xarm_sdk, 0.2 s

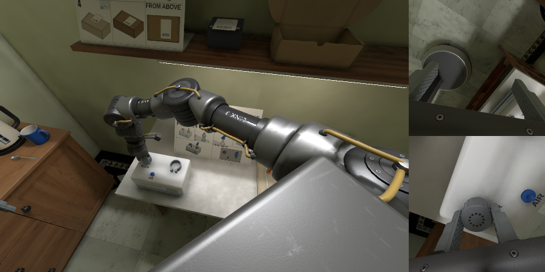R 588 -11 124, 0 0 -100, -100 9 0, 40. L 418 354 322, 0 0 -100, 91 -43 0, 110. Base. Head -31 50. Camera 117 -39 749, 55 -33 -77, -51 -86 0
right.set_servo_cartesian([588.0, -10.6, 123.7, 180.0, 0.0, -94.9])
right.set_gripper_position(307)
left.set_servo_cartesian([418.5, 354.1, 321.5, 179.9, 0.2, 64.8])
left.set_gripper_position(850)
base.move(0.0, 0.0, 0.0)
head.move(-30.9, 50.1)

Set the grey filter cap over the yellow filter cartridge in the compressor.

right.set_servo_cartesian([588.0, -10.5, 123.6, 180.0, 0.0, -124.4])
right.set_gripper_position(231)
left.set_servo_cartesian([418.2, 354.2, 321.5, 179.8, 0.2, 64.8])
base.move(-0.1, 0.0, 0.0)
